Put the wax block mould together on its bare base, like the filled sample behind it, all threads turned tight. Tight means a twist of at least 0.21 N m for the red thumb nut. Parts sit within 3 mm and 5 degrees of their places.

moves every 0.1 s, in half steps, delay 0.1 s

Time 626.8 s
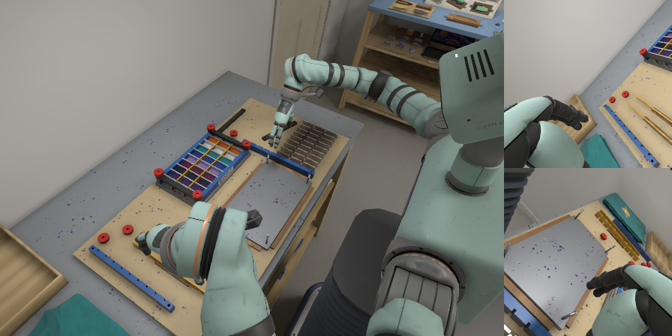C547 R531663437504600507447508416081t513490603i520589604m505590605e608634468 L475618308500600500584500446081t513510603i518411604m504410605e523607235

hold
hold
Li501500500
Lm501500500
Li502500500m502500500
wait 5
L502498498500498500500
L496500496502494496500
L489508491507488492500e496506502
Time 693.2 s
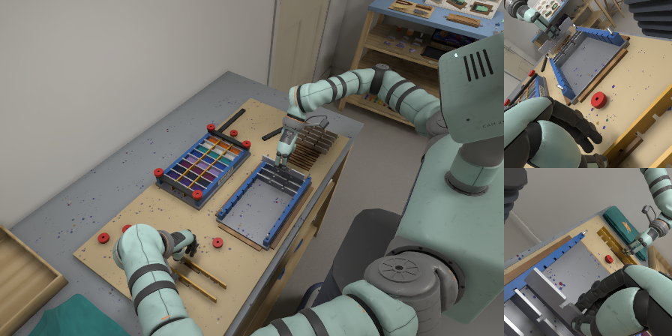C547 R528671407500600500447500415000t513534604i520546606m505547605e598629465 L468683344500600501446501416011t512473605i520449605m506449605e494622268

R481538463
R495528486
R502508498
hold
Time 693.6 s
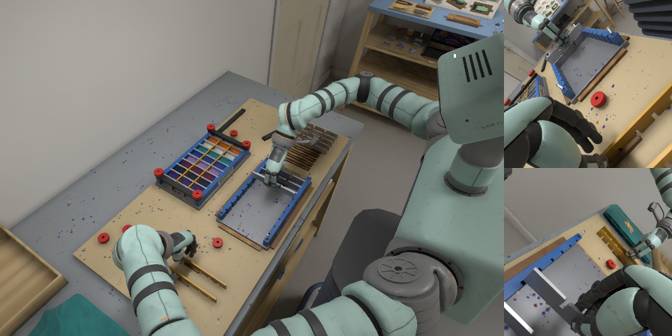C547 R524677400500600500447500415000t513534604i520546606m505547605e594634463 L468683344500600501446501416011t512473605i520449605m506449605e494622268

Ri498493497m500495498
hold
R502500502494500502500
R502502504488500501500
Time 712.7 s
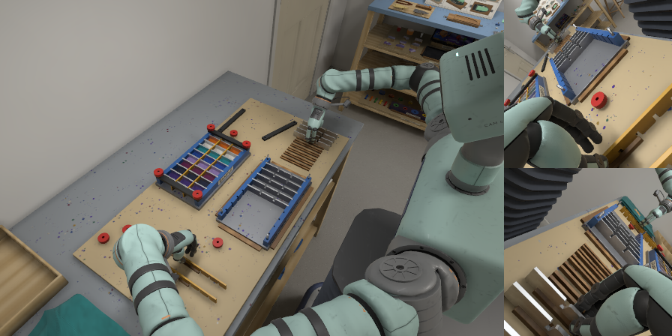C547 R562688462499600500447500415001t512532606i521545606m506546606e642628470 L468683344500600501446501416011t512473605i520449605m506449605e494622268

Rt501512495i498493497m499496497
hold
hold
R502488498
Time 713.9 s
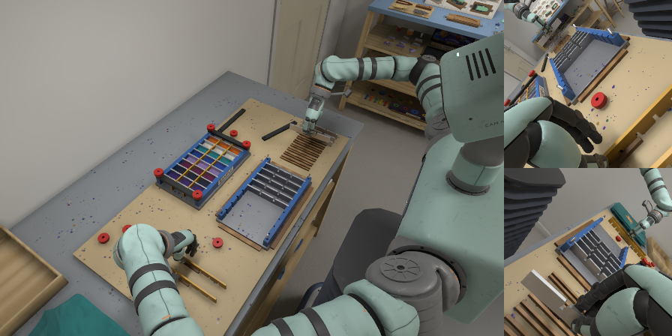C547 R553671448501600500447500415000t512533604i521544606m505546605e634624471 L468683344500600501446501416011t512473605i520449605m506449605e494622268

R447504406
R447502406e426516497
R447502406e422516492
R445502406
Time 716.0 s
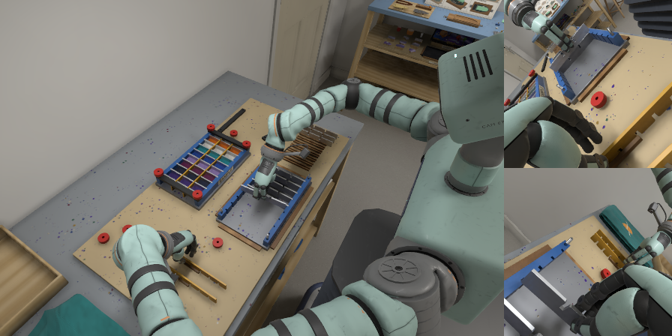C547 R516678389501600500447500415000t512533604i520544606m505546605e583635456 L468683344500600501446501416011t512473605i520449605m506449605e494622268

hold
hold
R504498500498504504500
R504498498496508506500
R504498498496508506500
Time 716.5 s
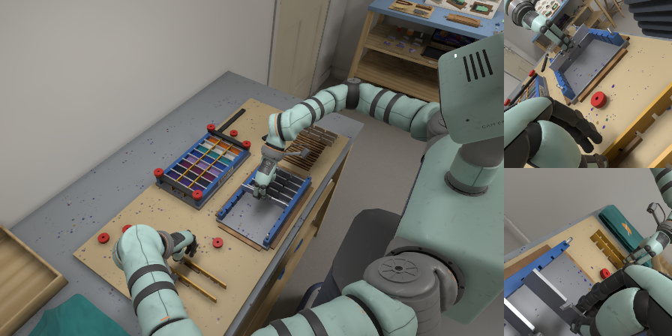C547 R516678389499600499445498416000t512533604i519545606m505546605e585636456 L468683344500600501446501416011t512473605i520449605m506449605e494622268

R506500498495506508500
R504500498499504508500
R502500500502502506500
R502502500502500504500
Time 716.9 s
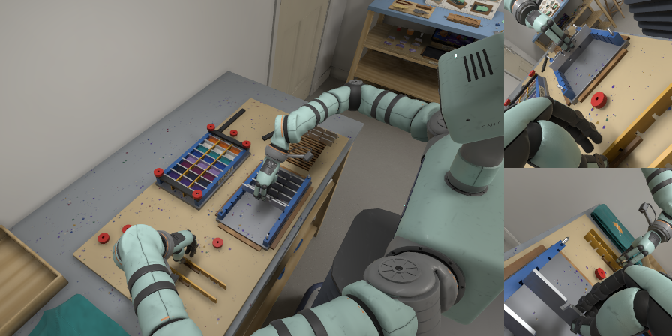C547 R516678388493600497442494419000t512533604i519545606m505546605e586638457 L468683344500600501446501416011t512473605i520449605m506449605e494622268

R504506500
R506504498
R506502498
R504504500498500498500
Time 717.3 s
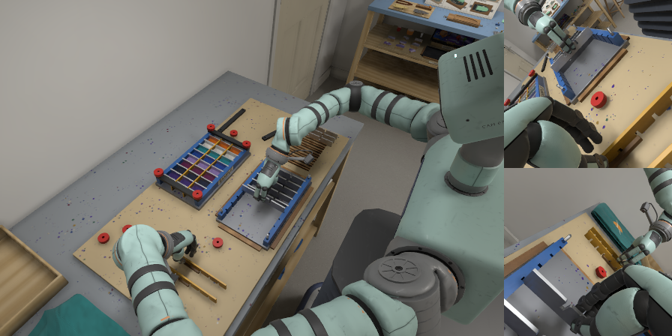C547 R517680388493600498442494419000t512533604i519545606m505546605e587639457 L468683344500600501446501416011t512473605i520449605m506449605e494622268

R502504500496500496500
R502502500
Rt501511496m500495497
hold
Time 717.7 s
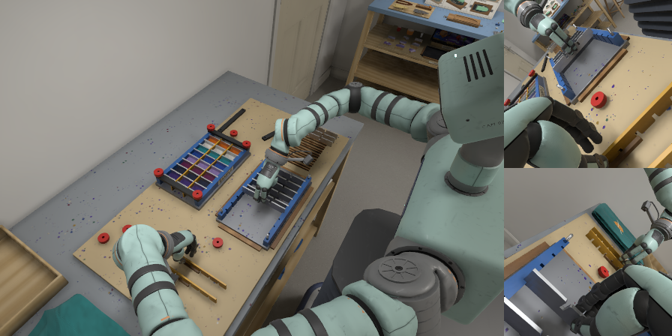C547 R517681388495600496442494419000t512533604i519545606m505546605e587639457 L468683344500600501446501416011t512473605i520449605m506449605e494622268

hold
hold
R502510500500502498500
R500520502498502496500
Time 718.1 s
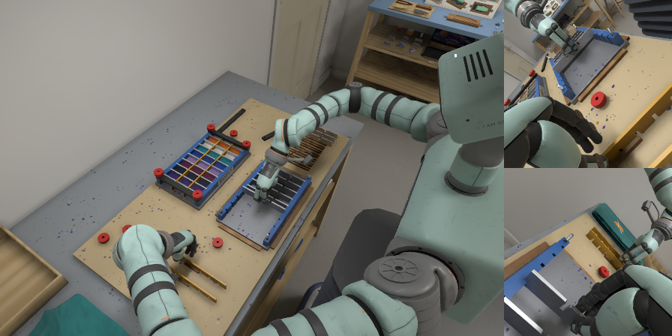C547 R517681388495600496442494419000t512533604i519544606m505546605e587640457 L468683344500600501446501416011t512473605i520449605m506449605e494622268

R500518502498500496500
R502512500
R504504500
hold
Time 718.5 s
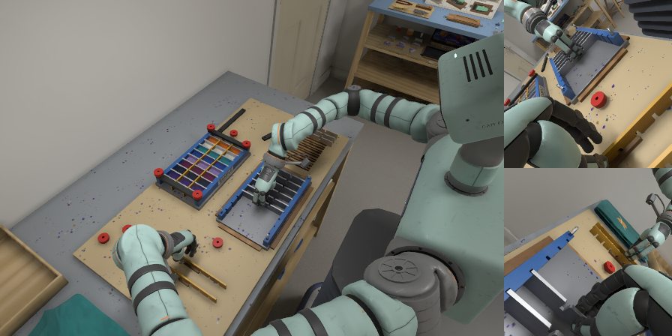C547 R516686388497600495441495419000t512533604i519544606m505546605e587642456 L468683344500600501446501416011t512473605i520449605m506449605e494622268

hold
R502498500t502508497i499495498m500497498
Rt501503499i500498499m500499499
Rt500499500i500501500m500501500
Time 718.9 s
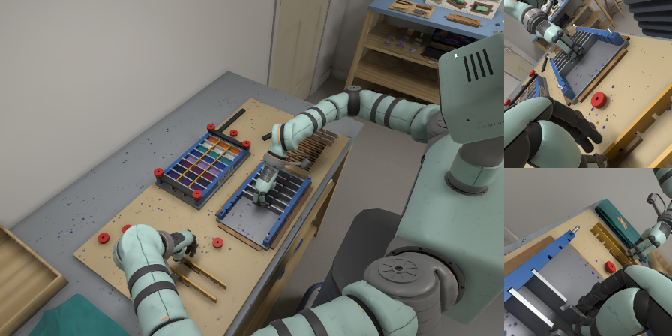C547 R516686388497600495441495419000t512533604i519545606m505546604e587642456 L468683344500600501446501416011t512473605i520449605m506449605e494622268

Rt500499500i500501500m500501500
Rt500498500i500502500m500502500
Rt500498500i500502500m500503500
Rt500497500i499504500m500504500
Ri500504500m500502500
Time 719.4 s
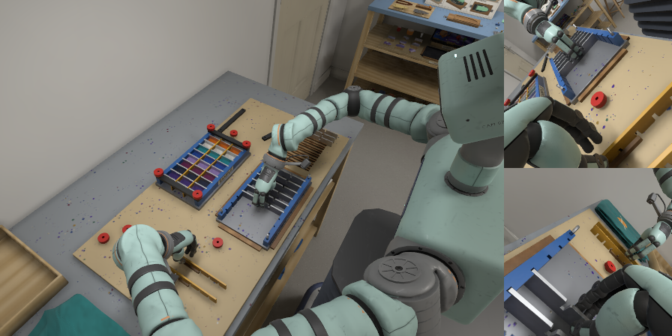C547 R516686388497600495441495419006t512530604i520547606m506549605e587642456 L468683344500600501446501416011t512473605i520449605m506449605e494622268

Rt501498500
hold
Rm500500501
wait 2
R506470504
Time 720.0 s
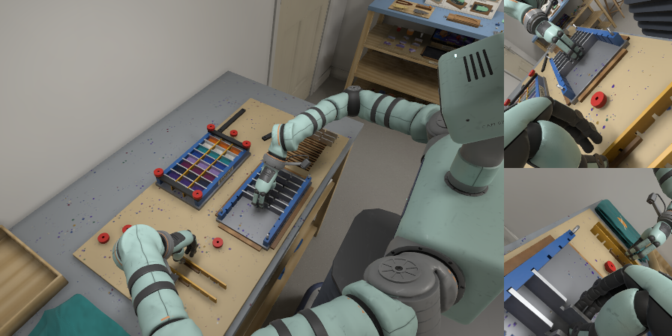C547 R516686388497600495441495419010t512528604i520551606m506551605e587642456 L468683344500600501446501416011t512473605i520449605m506449605e494622268

R511444513
R527446538
R543462565500498500500
R552482580502498498500
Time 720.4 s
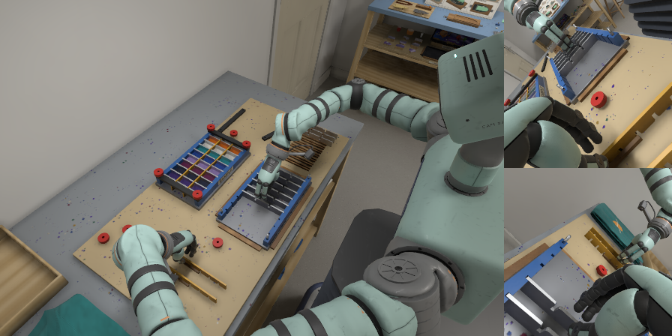C547 R520676394497600496441495419010t512528604i520551606m506551606e594635462 L468683344500600501446501416011t512473605i520449605m506449605e494622268

R556498586502498498500
R554504586
R554506586502498498500
R556506584502496498500
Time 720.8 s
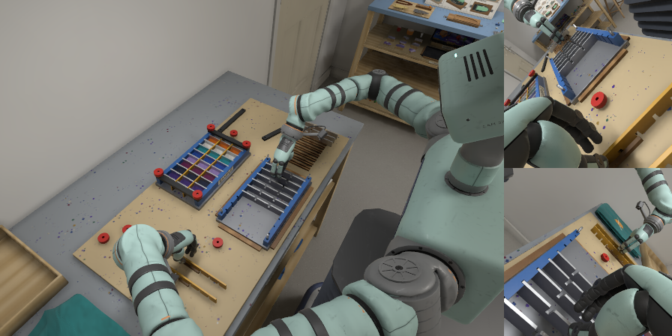C547 R532676413497600496442495419010t512528604i520551606m506551606e611633469 L468683344500600501446501416011t512473605i520449605m506449605e494622268

R554504584502496498500
R554504586
R554504586502498498500
R554504584502498498500
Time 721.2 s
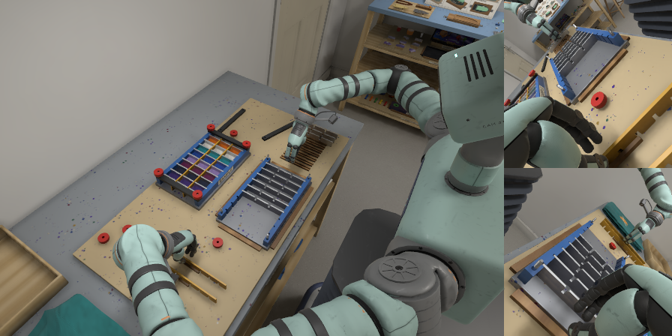C547 R544677432498600498444497417010t512528604i520551606m506551606e628630471 L468683344500600501446501416011t512473605i520449605m506449605e494622268

R554504584502498498500
R554504584502498498500
R554504584502498498500
R554504584502498498500
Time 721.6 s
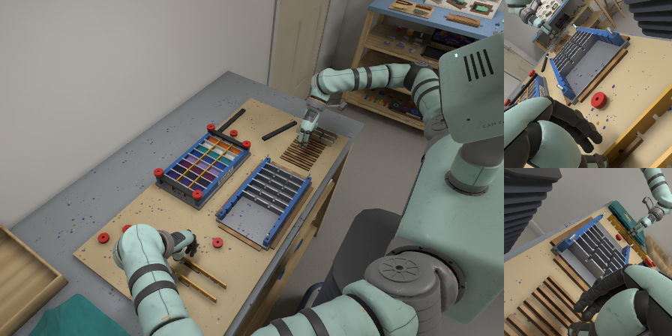C547 R556679451498600499445498416010t512528604i520551606m506551606e640626471 L468683344500600501446501416011t512473605i520449605m506449605e494622268

R550504580502498498500
R538514559
R525520538
R513514517502500498500
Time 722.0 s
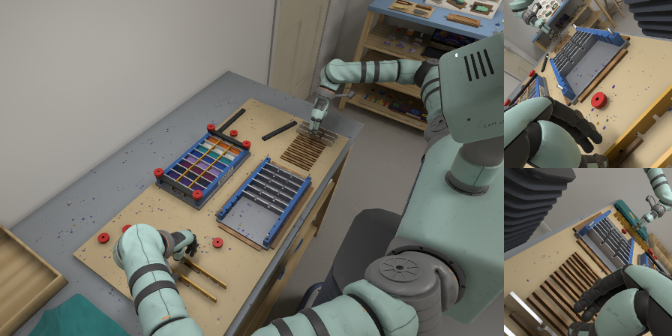C547 R565682466499600499446499416010t512528604i520551606m506551606e645625470 L468683344500600501446501416011t512473605i520449605m506449605e494622268

hold
R502498498
R502496498
hold
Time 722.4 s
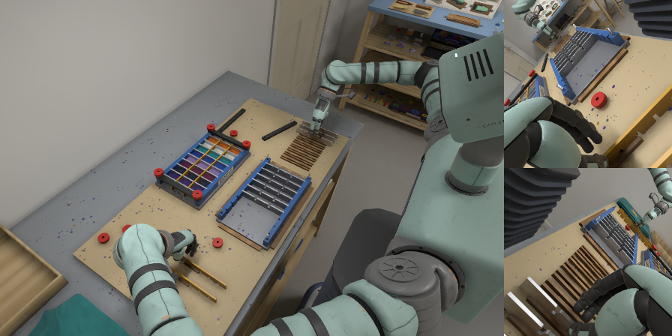C547 R566683468500600500446500416010t512528604i520551606m506551606e645625470 L468683344500600501446501416011t512473605i520449605m506449605e494622268

hold
hold
R500496496
hold
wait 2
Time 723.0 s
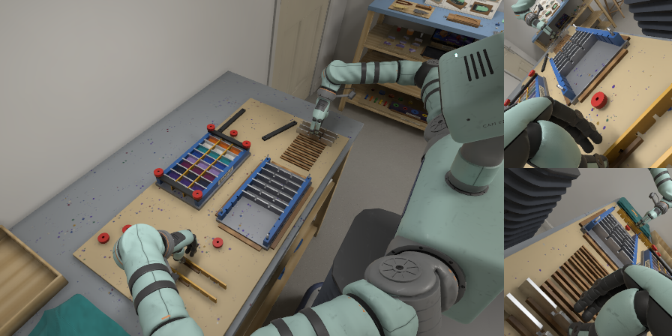C547 R566683467500600500446500416010t512528604i520551606m506551606e645625470 L468683344500600501446501416011t512473605i520449605m506449605e494622268

R500510500e492504501
R498522502500498500500
R498522502
R500516498
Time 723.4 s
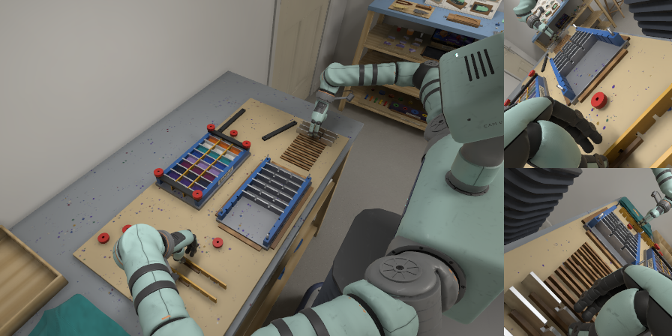C547 R566687468500600500447500415010t512528604i520551606m506551606e644627470 L468683344500600501446501416011t512473605i520449605m506449605e494622268

R502506498
hold
hold
Rt500503500i500496500m500497500
Rt500505500i500494500m500494500
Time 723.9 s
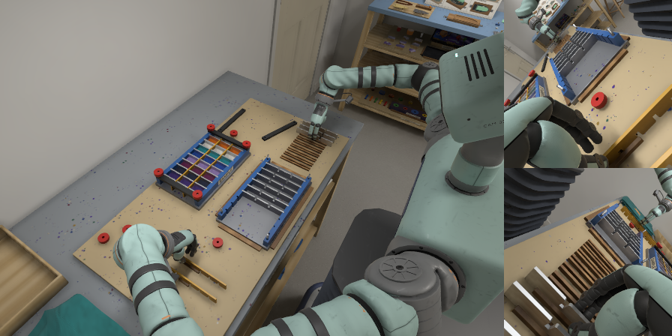C547 R566688468500600500447500415010t512528604i520551606m506551606e644627470 L468683344500600501446501416011t512473605i520449605m506449605e494622268

Rt500505500i500494500
Rt500505500i500494499m500494499
Rt500501499i500498499m500498499
Rt501506498i499497498m499497498
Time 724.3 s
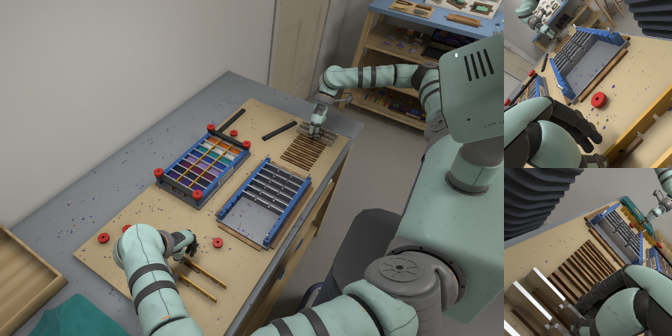C547 R566688468500600500447500415001t512531605i520545606m506545606e644627470 L468683344500600501446501416011t512473605i520449605m506449605e494622268

Rt501510496i499496498m499496498
Rt501512496i499495498m499495498
hold
Ri499494498m500495497
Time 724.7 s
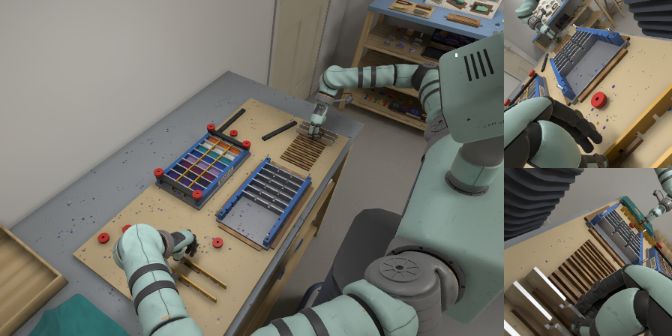C547 R566688468500600500447500415000t512533604i520545605m505545606e644627470 L468683344500600501446501416011t512473605i520449605m506449605e494622268

R502490498t501510497
R502478498i498494498
R500458496
R497440490
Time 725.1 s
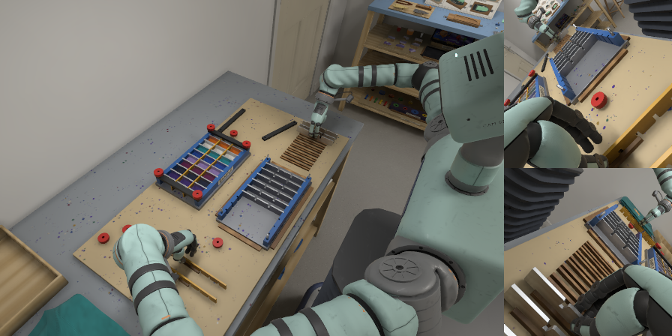C547 R566685468500600500447500415000t512533604i520545605m506545605e644625470 L468683344500600501446501416011t512473605i520449605m506449605e494622268

R486432471
R471434450
R459456431
R452482418
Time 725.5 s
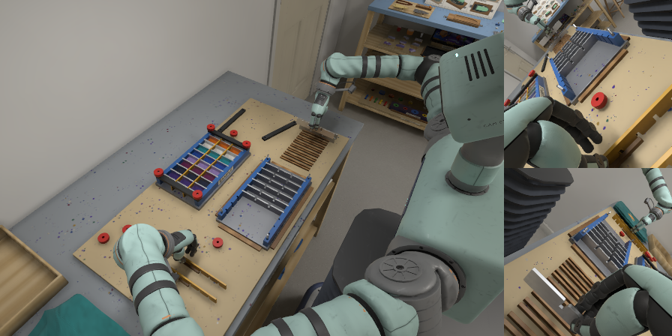C547 R559671458500600500447500415000t512533604i520545605m506545605e641621471 L468683344500600501446501416011t512473605i520449605m506449605e494622268

R450496416
R452500414500500502500e446518504
R452500414
R452500414
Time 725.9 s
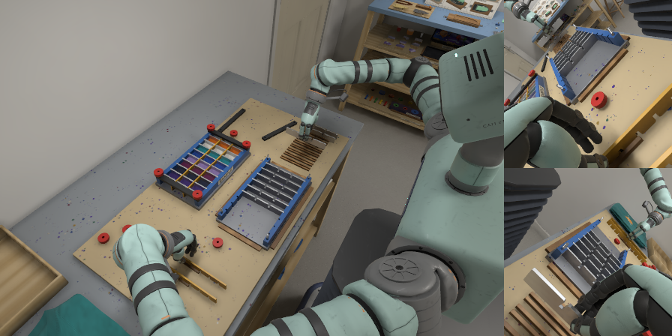C547 R549671441500600501447501415000t512533604i520545605m506545605e630625472 L468683344500600501446501416011t512473605i520449605m506449605e494622268

R450502414
R450502414
R450502414
R452502416
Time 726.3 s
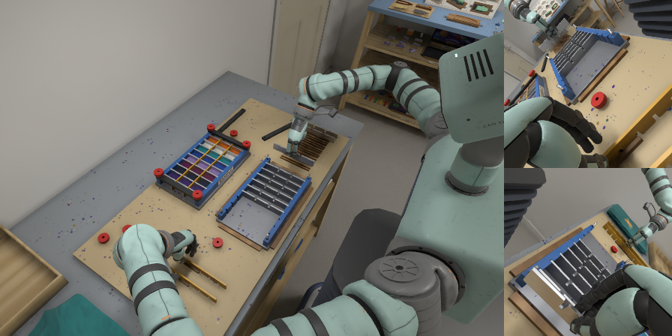C547 R538672422500600501447501415000t512533604i520545605m506545605e613630470 L468683344500600501446501416011t512473605i520449605m506449605e494622268

R452502416
R452500414
R452500416
R450502416
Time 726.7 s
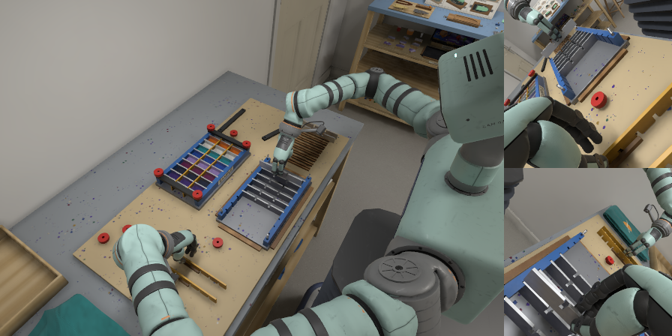C547 R526673404500600501447501415000t512533604i520545605m506545605e595632463 L468683344500600501446501416011t512473605i520449605m506449605e494622268

R450502416
R454504420
R466512439
R481520463
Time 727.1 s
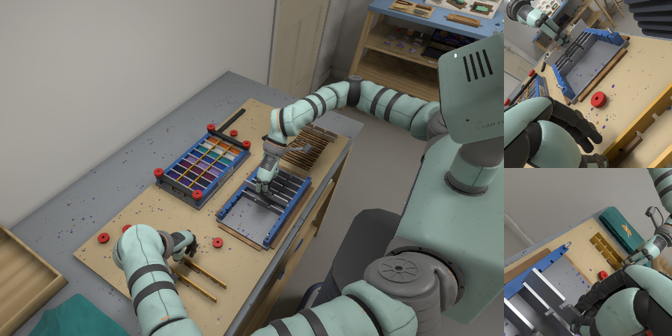C547 R514675384500600501447501415000t512533604i520545605m506545605e580634453 L468683344500600501446501416011t512473605i520449605m506449605e494622268

R493512483
R500502496
hold
hold
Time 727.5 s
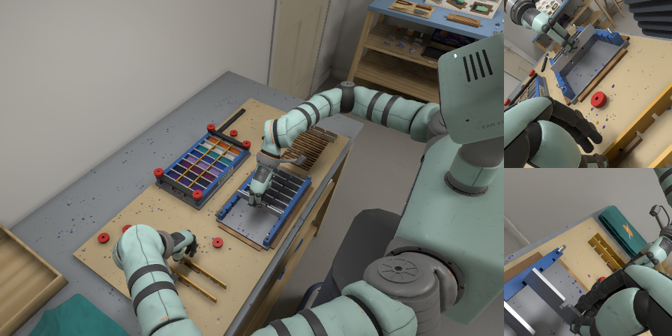C547 R513678382500600501447500415000t512533604i520545605m506545605e578636451 L468683344500600501446501416011t512473605i520449605m506449605e494622268

hold
hold
R504496502
R504496504
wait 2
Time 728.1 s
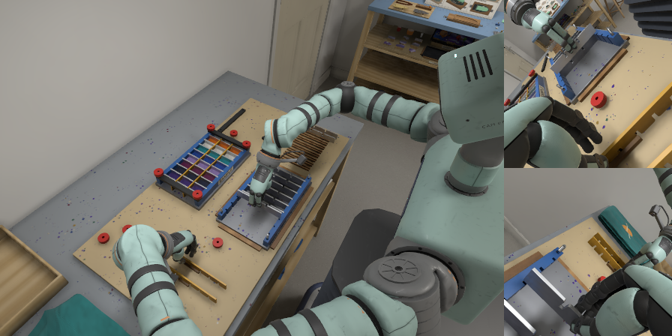C547 R513677383500600500447500415000t512533604i520545605m506545605e578636451 L468683344500600501446501416011t512473605i520449605m506449605e494622268

hold
R500500498500500498500
R500500498498502496500
R500500500500502500500
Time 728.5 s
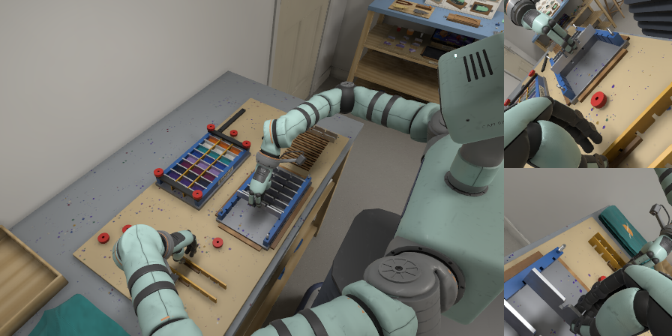C547 R513678382502600500447501415000t512533604i520545605m506545605e578636451 L468683344500600501446501416011t512473605i520449605m506449605e494622268

R502500502504500506500
R502502500
R504504500
R506504500t501511496i499495498m499496498
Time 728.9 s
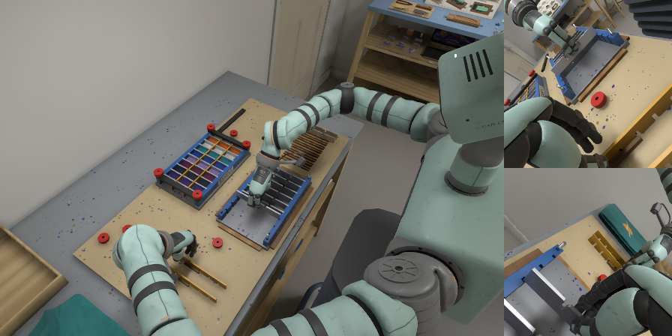C547 R512679382499600501447501415000t512533604i520545605m506545605e578636451 L468683344500600501446501416011t512473605i520449605m506449605e494622268

R506502498
R504504498498500498500
R502504500498500496500
R502502502498500496500
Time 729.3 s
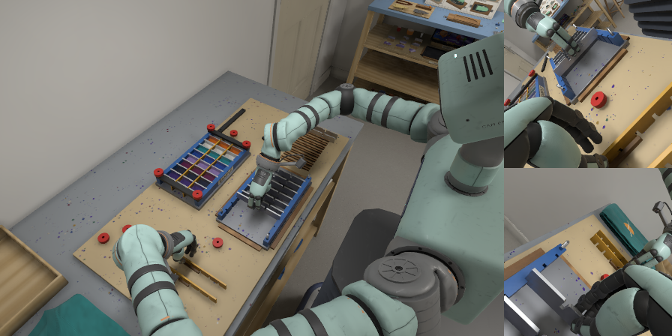C547 R513681382501600500447501415000t512533604i520545605m505545605e578637451 L468683344500600501446501416011t512473605i520449605m506449605e494622268

hold
hold
hold
R504508500498500502500
R504520502496500504500
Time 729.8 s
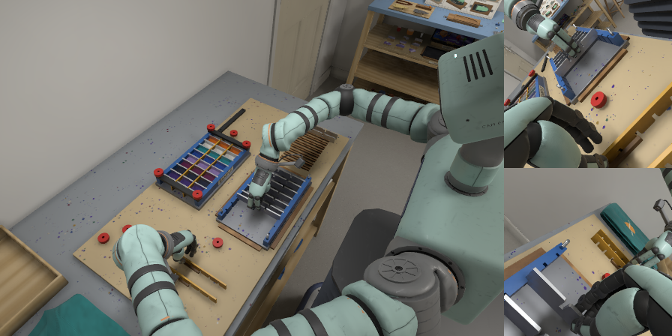C547 R513681382501600500447501415000t512533604i520545605m505545605e578638451 L468683344500600501446501416011t512473605i520449605m506449605e494622268

R502520502
R502514500
hold
hold
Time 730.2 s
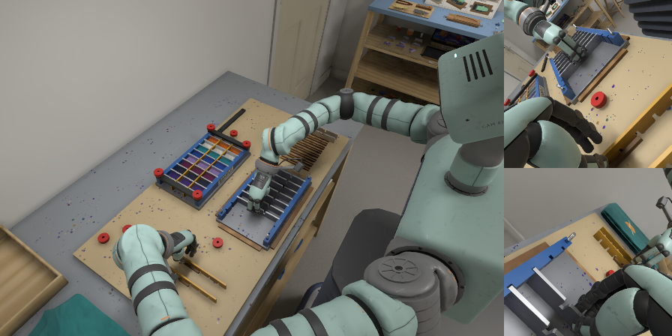C547 R512685382500600498447498415000t512533604i520545605m505545605e579641450 L468683344500600501446501416011t512473605i520449605m506449605e494622268

hold
Rt501508497i499496498m500497498
Rt500503499i500498499m500499499
Rt500499500i500501500m500501500
Rt500499500i500501500m500501500
Rt500498500i500502500m500502500
Rt500498500i500503500m500503500
Rt500497500i500503500m500503500
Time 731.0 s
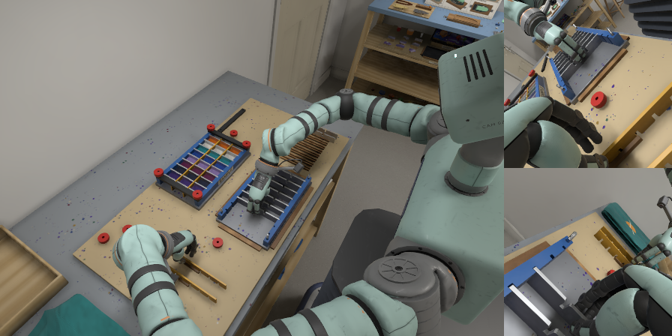C547 R512685382500600498447499415005t512530604i520548605m505548605e579641450 L468683344500600501446501416011t512473605i520449605m506449605e494622268

Ri500503500
Rt501498500m500502500
hold
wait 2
R506470504
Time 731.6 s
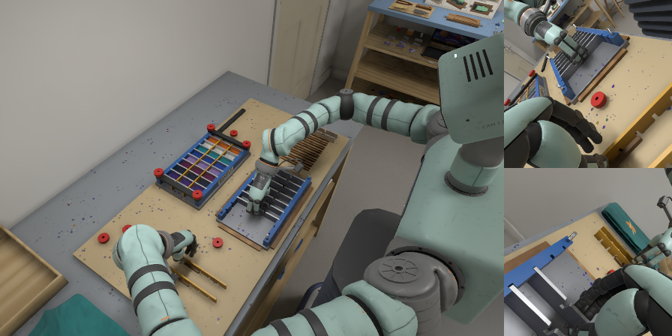C547 R512685382500600498447499415011t513528604i520551605m505551605e579641450 L468683344500600501446501416011t512473605i520449605m506449605e494622268

R511444515
R527446540
R545462567
R554482582
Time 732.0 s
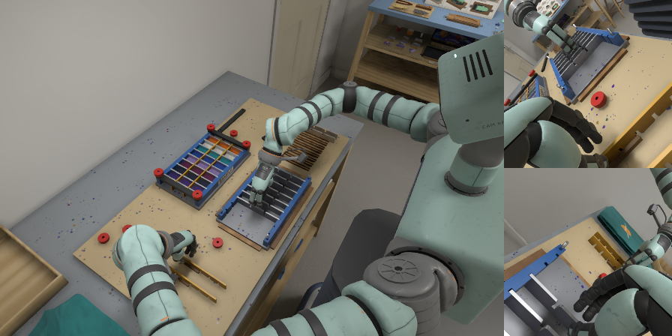C547 R516676389500600498446499416011t513528604i520551605m505551605e586635458 L468683344500600501446501416011t512473605i520449605m506449605e494622268

R556496586
R556504588
R556504588
R556504588502500498500
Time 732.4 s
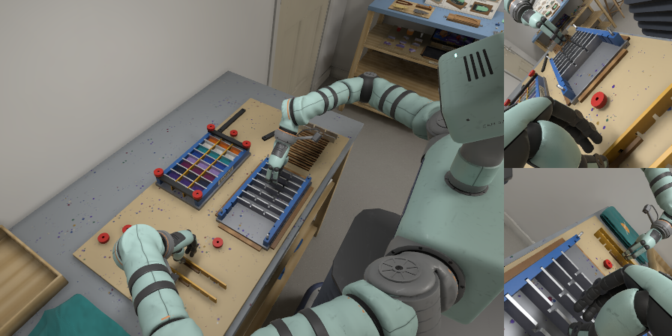C547 R530676410499600498446498416011t513528604i520551605m505551605e604634467 L468683344500600501446501416011t512473605i520449605m506449605e494622268

R556504588
R556504588
R554504588
R554504588
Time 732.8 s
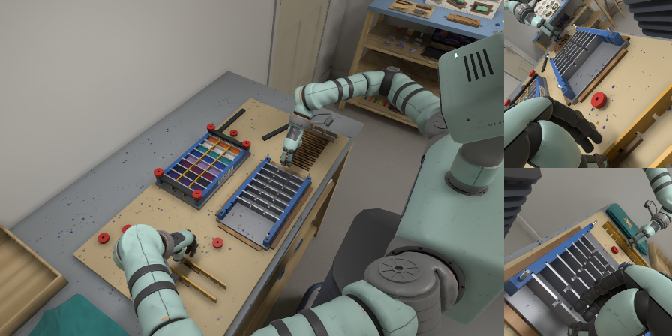C547 R540677427500600499446499416011t513528604i520551605m505551605e622631471 L468683344500600501446501416011t512473605i520449605m506449605e494622268

R554504586
R554504586502498498500
R556504586
R556504586
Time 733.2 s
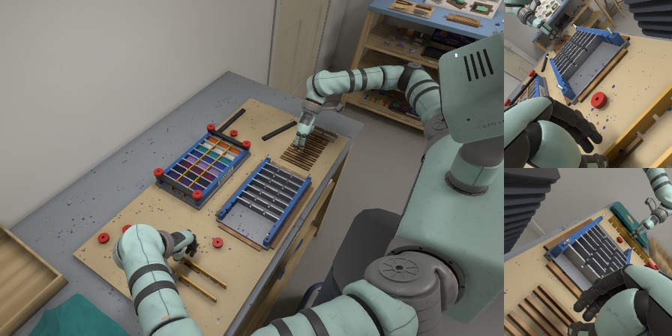C547 R552678446500600499447499415011t513528604i520551605m505551605e636627471 L468683344500600501446501416011t512473605i520449605m506449605e494622268

R554504584e536478497
R554502584
R552504582502500500500
R540514563
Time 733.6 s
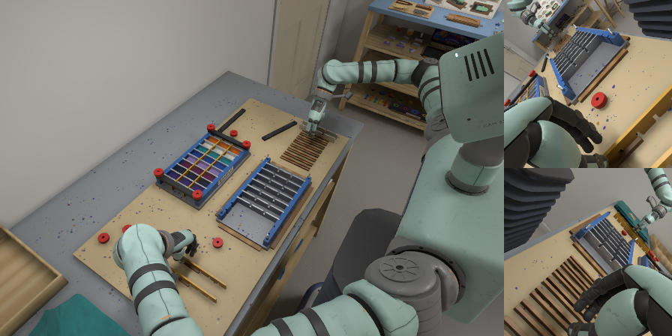C547 R564679466500600499447499415011t513528604i520551605m505551605e645623470 L468683344500600501446501416011t512473605i520449605m506449605e494622268

R525520538
R513514517
hold
hold
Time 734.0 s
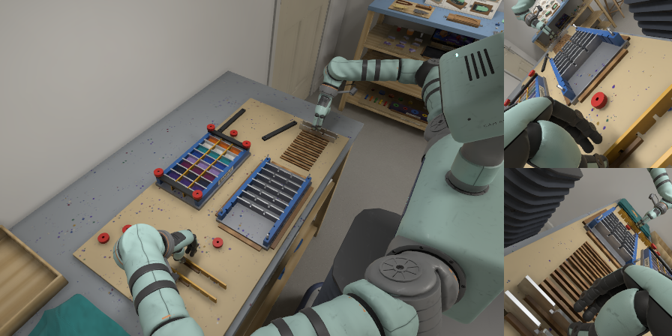C547 R569683473500600500447500415011t513528604i520551605m505551605e646624470 L468683344500600501446501416011t512473605i520449605m506449605e494622268

hold
hold
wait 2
R500498496
hold
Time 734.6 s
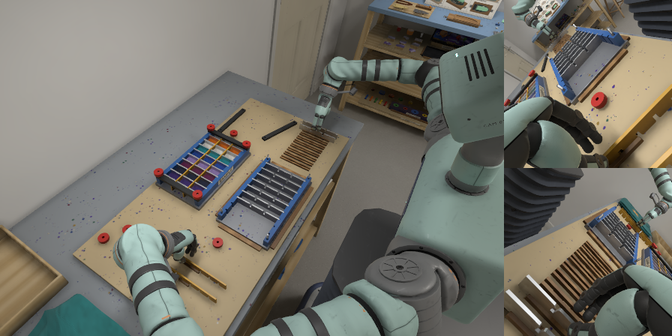C547 R569683473500600500447500415011t513528604i520551605m505551605e645624470 L468683344500600501446501416011t512473605i520449605m506449605e494622268

R500496498
hold
hold
R502510498
R504522498
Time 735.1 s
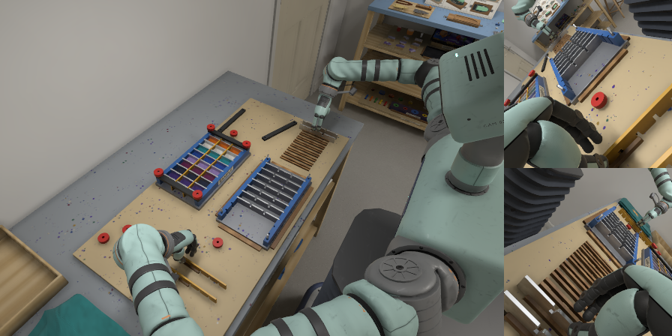C547 R569683473500600500447500415011t513528604i520551605m505551605e645625470 L468683344500600501446501416011t512473605i520449605m506449605e494622268

R504520500
R502514500
R500506498
hold
